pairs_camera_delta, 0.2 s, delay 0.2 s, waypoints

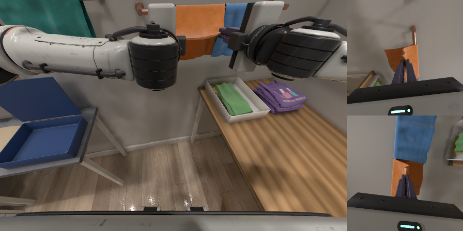R 159 -264 373, -13 -66 74, 1 75 67, 3. L -12 -244 358, 5 -66 75, -1 -75 -66, 8. Base. Head 0 50. Camera 1279, 0 -64 -77

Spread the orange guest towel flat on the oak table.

R: position x=+4 y=+13 z=-35 rotation rx=-9.3 ry=+0.2 rz=+0.9 grip=-3 | L: position x=+2 y=+10 z=-33 rotation rx=-9.0 ry=+2.2 rz=+1.9 grip=-1 | base forward=+0 left=+0 turn_left=+0.0
